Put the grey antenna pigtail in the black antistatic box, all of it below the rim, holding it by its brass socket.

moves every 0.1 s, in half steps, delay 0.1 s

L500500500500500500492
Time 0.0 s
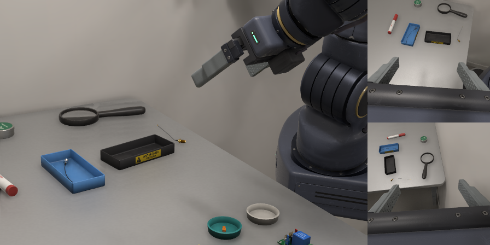C521 R513550597434563459448500585110e629506636 L520565464442565549568505573110e584499502

L487508511498496498500
L466520527496490494479
L448534548493484489500
L439544565491480485481
L442548579491476485500
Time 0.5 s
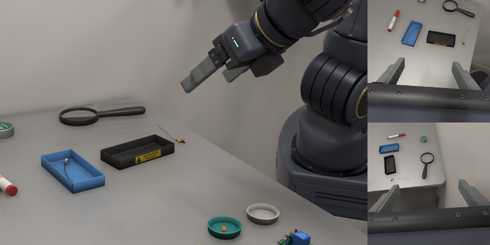C521 R513550597434563459448500585110e628506636 L511571473443571541561504579076e588499506

L447550590491474485485
L459550596493474487500
L470550601495474486483
L482548602497474488500
L492546603497474488481
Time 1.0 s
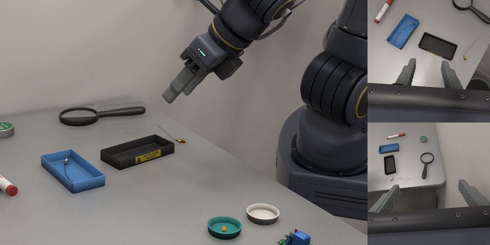C521 R513550597433563459448500585110e628506636 L501584497445580524542502591045e595500514

L504548604497474490500e510504553
L514550605499474492492e509508563
L524556598502474494500
L533560590502472496500
L533554564502476498500
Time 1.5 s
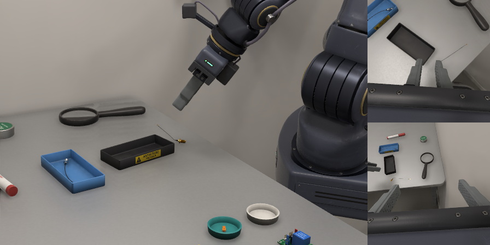C521 R513550597434563459448500585110e628505636 L505598522446584510520501598024e598502529

R502498500 L531548540502480500500
L521532516504488502500
hold
hold
hold
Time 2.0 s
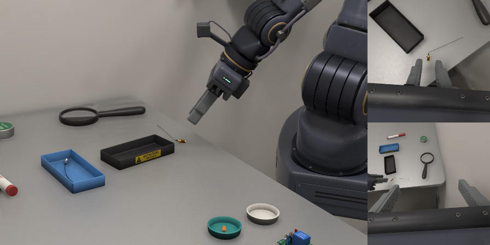C521 R513550597434563459448500585110e629506636 L510605527445583506511500599024e598502532

L498504500
L486524501500496498500
L472544502500492498500
L468548503500492500500
L472540500500494502500
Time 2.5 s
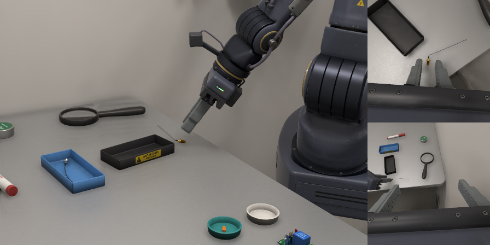C521 R513550598433563459448500585110e629506636 L505612528446584504507500600024e581498524

L482528499
L488516501
L496508502
hold
hold
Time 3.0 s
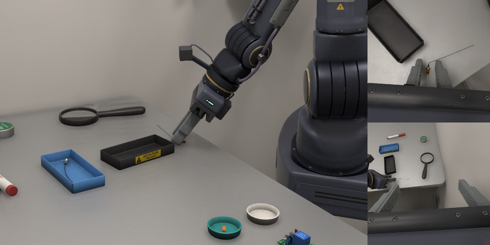C521 R513550597434563459448500585110e629506636 L502616528445584503505500600024e568498517

L502500500500500500476
hold
hold
hold
hold
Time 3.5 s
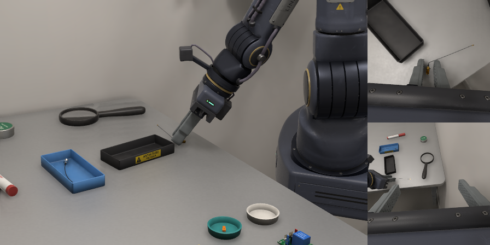C521 R513550597434563459448500585110e629506636 L502616528445584503505500600008e568498517

hold
hold
hold
L500482498
L498460496500502500500
L489438491500512500500
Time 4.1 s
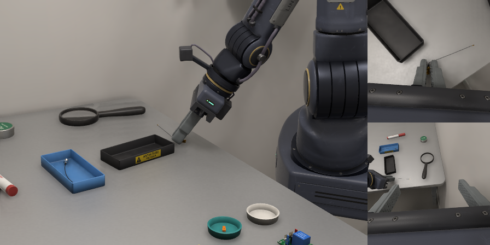C521 R513550597434563459448500585110e629505636 L502614528445584503506500600008e575498522

L480430479500522500500
L473442468500532500500
L471460464500538500500
L469478462500540500500
L469486462500538500500
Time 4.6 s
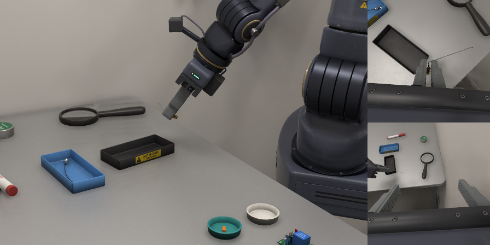C521 R513550597434563459448500585110e629506636 L496601522448584517530500595008e582497515

L469492462500538500500
L469496460500538500500
L467498461500538500500
L467502461500538500500
L467504459500540502500
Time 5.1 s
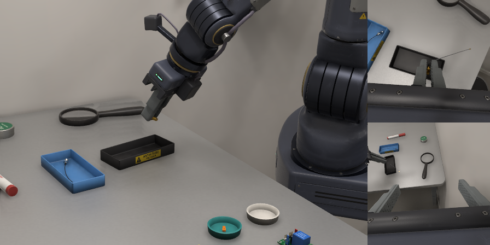C521 R513550597434563459448500585110e629506636 L488599512457584533561500579008e571500493

L467506459500538502500
L467508461500538500500
L469510462500538500500
L475512468498532500500
L482510477498522500500
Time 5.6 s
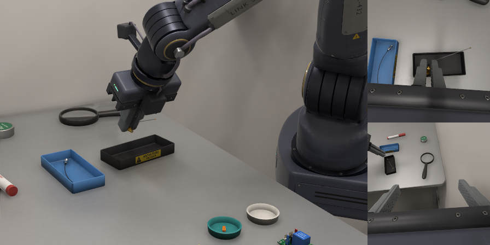C521 R513550597434563459448500585110e629506636 L479602502471584546584500554008e561510472

L491506489500512500500
hold
L502498500
hold
hold
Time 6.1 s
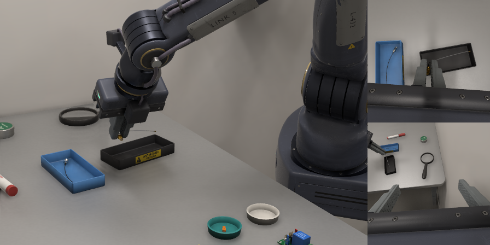C521 R513550597434563459448500585110e629506636 L477603500474584548588500547008e559512469

hold
L502498502
L502496504
hold
hold
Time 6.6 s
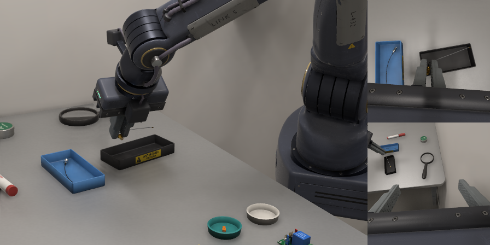C521 R513550597434563459448500585110e629506636 L477603500474584548588500547008e559512469

L502498500
hold
hold
hold
hold
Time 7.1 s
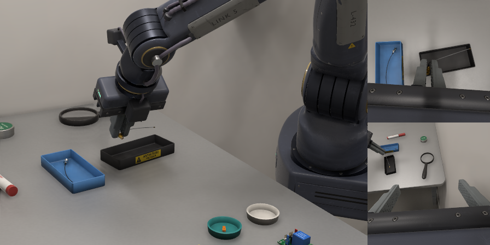C521 R513550597434563459448500585110e629506636 L477603500474584548588500547008e559512469

hold
L502520500500498500500
L502542502500496500500
L505544510
L505534516
